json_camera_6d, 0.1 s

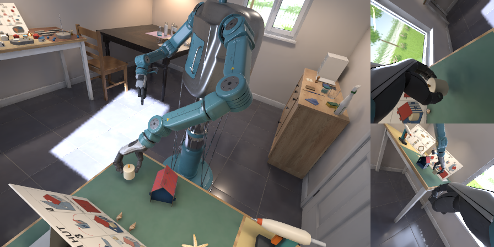R -247 -139 1082, -9 88 46, -1 46 -89, 0, tips 33 78 94, 29 110 121, 5 40 64. L -219 179 739, -13 94 31, 99 9 12, 37, tips 15 -21 124, 24 -73 125, 7 -74 125. Base. Camera 687, 14 -79 -59
{"right": {"position": [-0.247, -0.139, 1.082], "rotation": [0.996, 0.081, 0.029, -0.012, 0.463, -0.886], "gripper": 0.000, "thumb": [0.033, 0.078, 0.094], "index": [0.029, 0.110, 0.121], "middle": [0.005, 0.040, 0.064]}, "left": {"position": [-0.219, 0.179, 0.739], "rotation": [-0.085, -0.322, 0.943, 0.988, 0.094, 0.121], "gripper": 0.037, "thumb": [0.015, -0.021, 0.124], "index": [0.024, -0.073, 0.125], "middle": [0.007, -0.074, 0.125]}, "base": [0.000, 0.000, 0.000]}

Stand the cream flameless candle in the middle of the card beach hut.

{"right": {"position": [-0.247, -0.139, 1.082], "rotation": [0.996, 0.082, 0.030, -0.012, 0.464, -0.886], "gripper": 0.000, "thumb": [0.033, 0.078, 0.095], "index": [0.029, 0.111, 0.121], "middle": [0.005, 0.040, 0.064]}, "left": {"position": [-0.178, 0.168, 0.770], "rotation": [-0.024, -0.320, 0.947, 0.990, 0.124, 0.067], "gripper": 0.022, "thumb": [0.016, -0.033, 0.122], "index": [0.024, -0.067, 0.124], "middle": [0.006, -0.067, 0.124]}, "base": [0.000, 0.000, 0.000]}
